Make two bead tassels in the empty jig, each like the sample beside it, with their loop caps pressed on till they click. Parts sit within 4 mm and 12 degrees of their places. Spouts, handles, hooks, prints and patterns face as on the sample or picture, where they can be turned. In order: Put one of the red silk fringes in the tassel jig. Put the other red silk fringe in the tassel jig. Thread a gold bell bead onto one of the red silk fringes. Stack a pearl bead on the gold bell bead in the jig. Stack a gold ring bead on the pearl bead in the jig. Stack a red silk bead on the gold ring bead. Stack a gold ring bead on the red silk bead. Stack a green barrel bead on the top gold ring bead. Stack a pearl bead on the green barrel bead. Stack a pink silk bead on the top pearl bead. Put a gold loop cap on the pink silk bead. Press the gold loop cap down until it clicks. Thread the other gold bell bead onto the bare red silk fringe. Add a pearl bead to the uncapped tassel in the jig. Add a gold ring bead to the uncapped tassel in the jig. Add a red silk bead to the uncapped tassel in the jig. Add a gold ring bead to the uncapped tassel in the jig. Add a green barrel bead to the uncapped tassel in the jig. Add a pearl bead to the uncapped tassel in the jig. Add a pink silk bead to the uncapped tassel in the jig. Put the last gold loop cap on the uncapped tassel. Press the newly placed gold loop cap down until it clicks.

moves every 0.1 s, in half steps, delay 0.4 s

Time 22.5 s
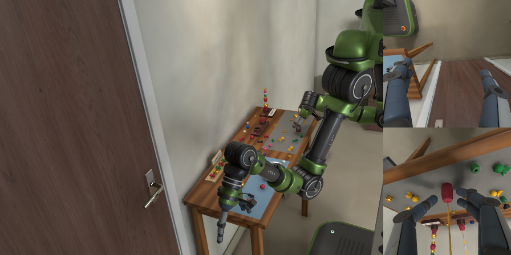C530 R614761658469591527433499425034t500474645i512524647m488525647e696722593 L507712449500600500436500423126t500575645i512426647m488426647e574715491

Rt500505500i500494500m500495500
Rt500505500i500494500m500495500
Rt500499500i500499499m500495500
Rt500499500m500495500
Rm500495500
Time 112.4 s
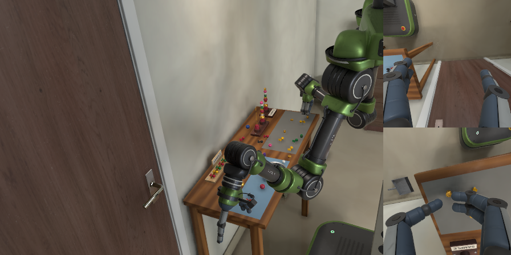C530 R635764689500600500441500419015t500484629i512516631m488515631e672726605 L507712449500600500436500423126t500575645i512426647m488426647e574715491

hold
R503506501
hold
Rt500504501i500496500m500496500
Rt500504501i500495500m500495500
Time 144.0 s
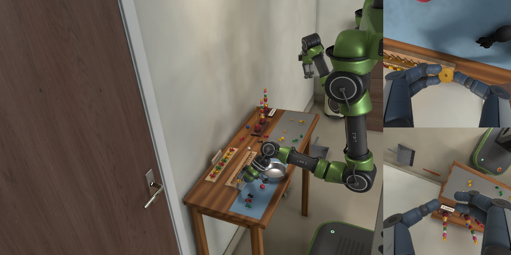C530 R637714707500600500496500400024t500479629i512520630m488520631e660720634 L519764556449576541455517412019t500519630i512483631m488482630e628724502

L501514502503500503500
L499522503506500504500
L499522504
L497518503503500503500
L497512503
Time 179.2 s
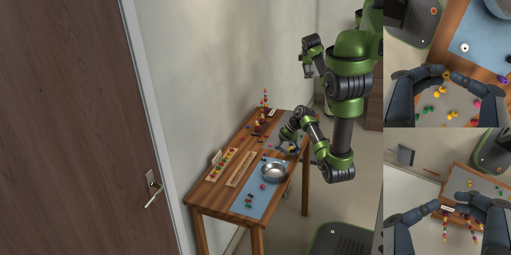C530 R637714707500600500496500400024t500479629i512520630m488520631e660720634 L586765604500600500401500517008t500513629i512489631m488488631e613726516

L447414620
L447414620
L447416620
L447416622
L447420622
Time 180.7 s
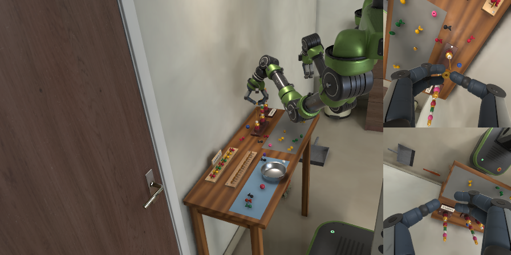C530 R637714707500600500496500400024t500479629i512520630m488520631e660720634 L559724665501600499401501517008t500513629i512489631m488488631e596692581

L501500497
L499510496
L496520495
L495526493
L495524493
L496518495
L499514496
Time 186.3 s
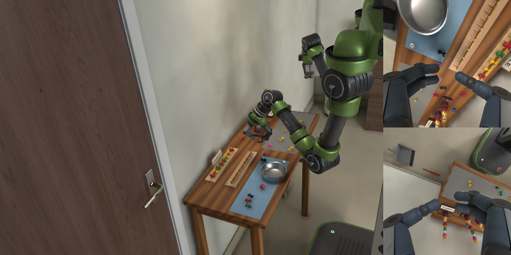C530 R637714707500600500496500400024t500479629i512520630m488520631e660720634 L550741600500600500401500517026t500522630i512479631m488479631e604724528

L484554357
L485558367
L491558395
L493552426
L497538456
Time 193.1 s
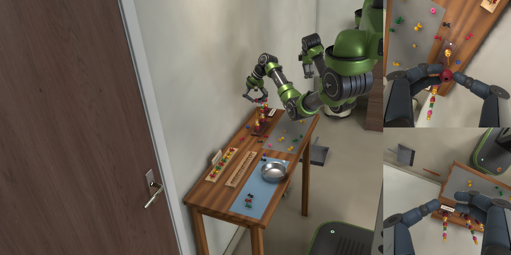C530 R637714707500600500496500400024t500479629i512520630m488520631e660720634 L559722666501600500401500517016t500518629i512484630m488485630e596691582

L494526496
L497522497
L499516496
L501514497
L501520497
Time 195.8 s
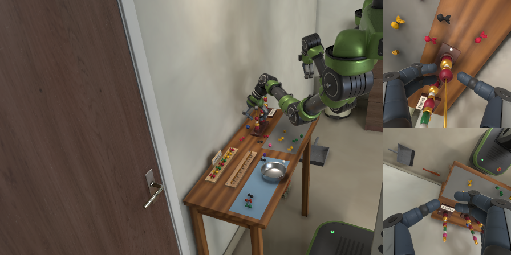C530 R637714707500600500496500400024t500479629i512520630m488520631e660720634 L558749666501600500401500517033t500526630i512475631m488475631e596695578

R435606447t500501500i500499500m500499500 L499396498
R427618443500496500500 L501386496t500496500i500505500m500505500
R426624441500496500500t500501500i500499500m500499500 L499398490t500498499i500502499m500502499
R424626442500494500500t500499500i500500501m500500501 L494420477498498501500t500497499i500503499m500503499
R430624444t500501500i500499500m500499500 L483446446498496501500
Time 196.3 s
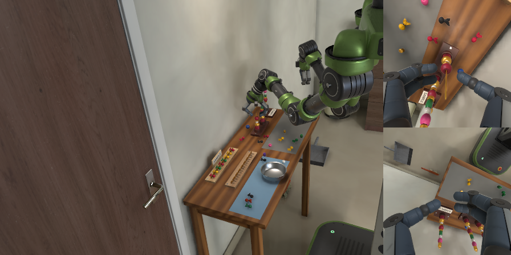C530 R631723703500600499497499400021t500481629i512519630m488519630e661722628 L558741666500600500401500517033t500526630i512475631m488475631e596695579

R435620448501496502500t500500501 L473466416500492500500t500497499i500502499m500502499
R452604460i500499500 L462478384500488500500t500499500i500501500m500501500
R469584473 L457484365500484500500t500498500i500501500m500501500
R484554484 L453486353498484501500t500500501
L453488349497482499500t500498500i500501500m500501500
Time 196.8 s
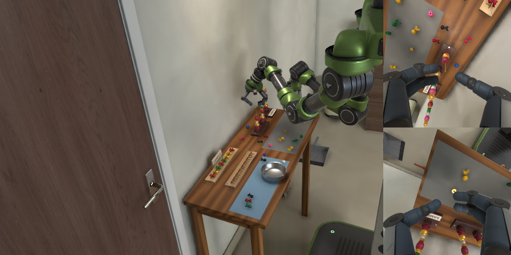C530 R617747692501600499500499400020t500482629i512518631m488518631e666725614 L557724662500600500401500516026t500522629i512478630m488479630e595694580

L451488348497484499500t500501501i500501501m500500501
L450490346497482499500
L450490346498482501500
L450490346500482500500
L451490348500484500500
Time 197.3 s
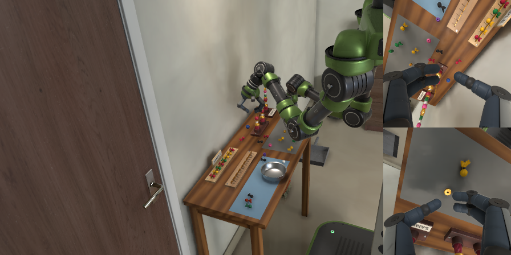C530 R612761688500600499501499400019t500481630i512517631m488517630e669726609 L548721636500600500400500506023t500520629i512480630m488480630e593706566

L451490348498484501500
L451490348498484501500
L451490348498482501500
L451490348498482501500
L452492350498482501500
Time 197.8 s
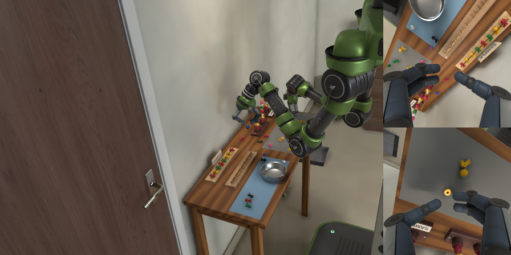C530 R612761688500600499501499400019t500481630i512517631m488517630e669726609 L540720610501600501400501496024t500521630i512480631m488480631e592715550

L452490350498484501500
L452490350498484501500
L452490350500484500500
L451490348500482500500
L452490350500482500500
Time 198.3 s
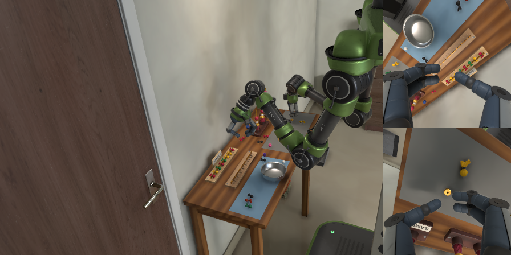C530 R612761688500600499501499400019t500481630i512517631m488517630e669726609 L530718579500600500401500483024t500521630i512480631m488480631e591720536

L452490350498482501500
L453490349498484501500
L453490349498484501500
L453490349498484501500
L453490349498482501500
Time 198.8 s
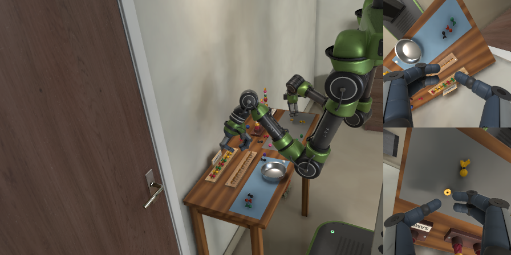C530 R611761688500600499501499400019t500481630i512517631m488517630e669726609 L520716550501600501404501473024t500521630i512480631m488480631e590722526

L453490353498482501500
L456490361498484501500
L463492384498486501500
L474494407498490501500
L484494442
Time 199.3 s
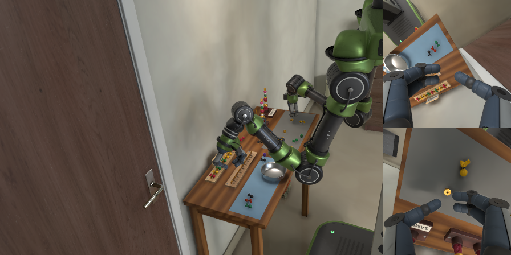C530 R611761688500600499501499400019t500481630i512517631m488517630e669726609 L511715521501600501407501462024t500521630i512480631m488480631e586721517

hold
hold
hold
hold
hold
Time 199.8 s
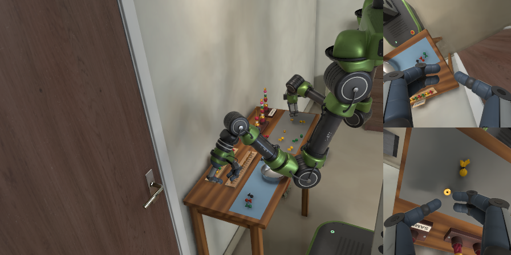C530 R611761688500600499501499400019t500481630i512517631m488517630e669726609 L505714502501600500411501455024t500521630i512480631m488480631e580720511

hold
hold
R503500501 L503500501
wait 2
R503512501 L504498501
R503528501
R503542501
R502548499 L502498499
R502542499
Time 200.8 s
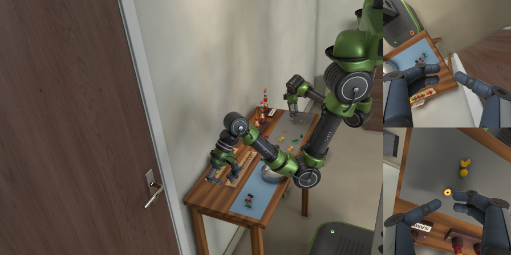C530 R611761688500600499501499400019t500481630i512517631m488517630e669726609 L505714501501600500411500455024t500521630i512480631m488480631e580720511

R502532499
R502522499
R502516499
R502512499
hold
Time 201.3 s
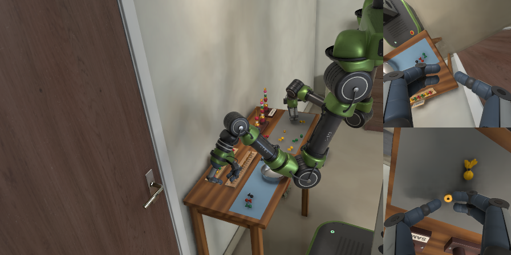C530 R612768688500600499501499400019t500481630i512517631m488517630e669726608 L505713501501600500411500455024t500521630i512480631m488480631e580720511

hold
Rt500504500i500496500m500496500
Rt500505500i500495500m500495500
Ri500495500m500495500
Rt500504501i500495500m500495500
Rt500504501i500495500m500495500
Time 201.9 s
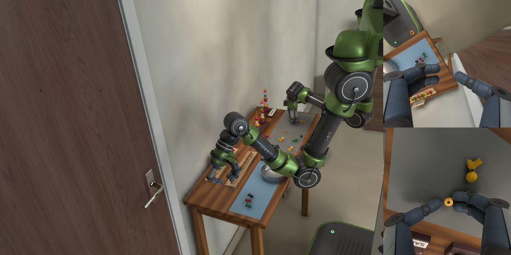C530 R612771688500600500501500400019t500482629i512517631m488517630e670726608 L505713501501600500411500455024t500521630i512480631m488480631e580720511

Rt500499501i500499500m500499500
Rt500501498i500498498m500499498
hold
Rt500503499m500498499
hold
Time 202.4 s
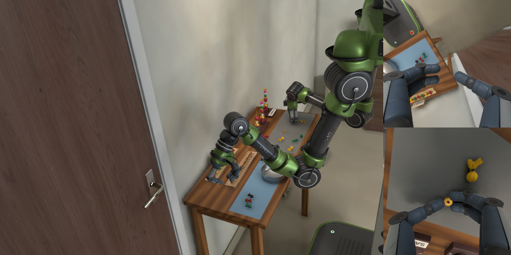C530 R611771688500600500501500400008t500487629i512512631m488512631e670726608 L505713501501600500411500455024t500521630i512480631m488480631e580720511

hold
R504490499
R501476497
R494452494500498500500
R480430490500496500500
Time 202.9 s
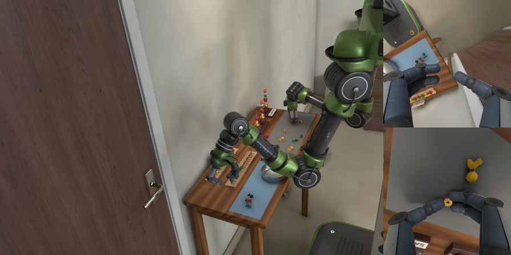C530 R611771688500600500501500400008t500487628i512512630m488512630e670726608 L505713501501600500411500455024t500521630i512480631m488480631e580720511

R459412478500492500500
R439402466500488500500
R423400457500486500500
R413400452500484500500
R408402449500484500500
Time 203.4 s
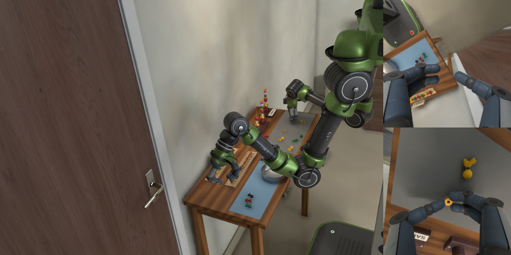C530 R611766688500600500502500400007t500488629i512511630m488512631e669726608 L505713501501600500411500455024t500521630i512480631m488480631e580720511

R404404449498484501500
R401408448498482501500
R397412449498482501500i500498500m500497498
R392418451500482500500
R389424454500482500500
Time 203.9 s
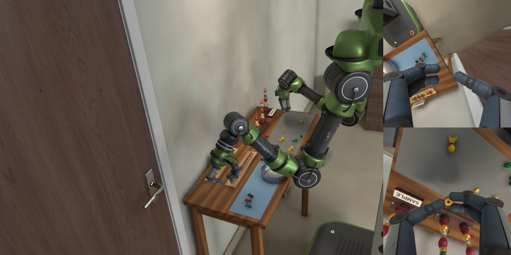C530 R597747680500600500511500401007t500488629i512511630m488512631e661725613 L505713501501600500411500455024t500521630i512480631m488480631e580720511

R387434457500482500500
R391444462498484501500
R407460469498486501500
R426474477498490501500
R455486486500492500500
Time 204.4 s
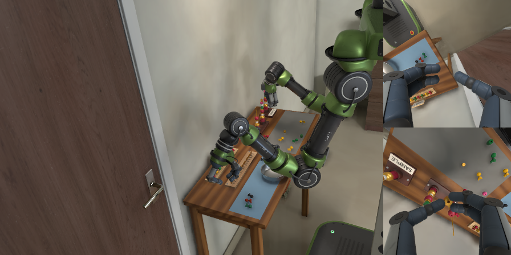C530 R576731670500600500522500402007t500488629i512511631m488512631e645720619 L505713501501600500411500455024t500521630i512480631m488480631e580720511

hold
hold
hold
hold
R501510504
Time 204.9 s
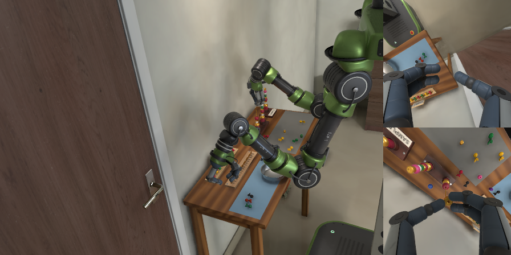C530 R559723664501600500531499405007t500488629i512511631m488512631e631715621 L505713501501600500411501455024t500521630i512480631m488480631e580720511

R503522508
R503528509
R503528509
R502522506
R503518503
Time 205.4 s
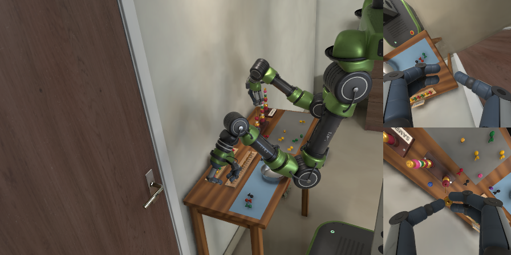C530 R558724664501600500532500405007t500488629i512511631m488512631e631714621 L505713501501600500411501455024t500521630i512480631m488480631e580720511

R503516501
R503518501
R502528499
R502542499
R502558499
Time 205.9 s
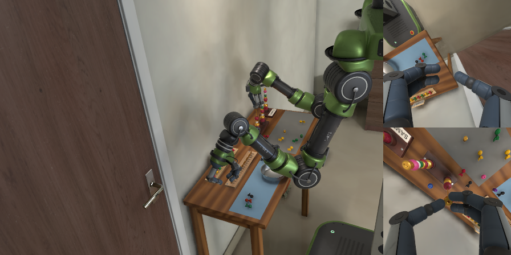C530 R558728666501600500532500405007t500488629i512511631m488512631e633715621 L505713501501600500411501455024t500521630i512480631m488480631e580720511

R504570499
R504566499
R504552499t500501500
R503532501i500499500m500499500
Rt500499500i500501500m500501500
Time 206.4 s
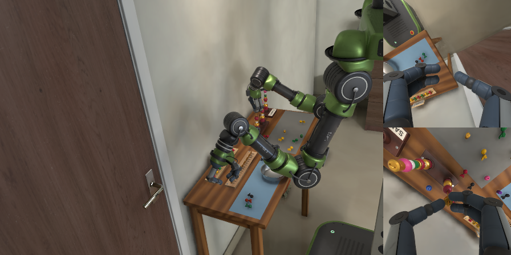C530 R558736666501600500532500405007t500488629i512511631m488512631e635716620 L505713501501600500411501455024t500521630i512480631m488480631e580720511

Rt500498500i500503500m500502500
Rt500496500i500504500m500504500
R502500499t500495500i500505500m500505500
Rt500492500i500509500m500508500
Ri500507500m500506500
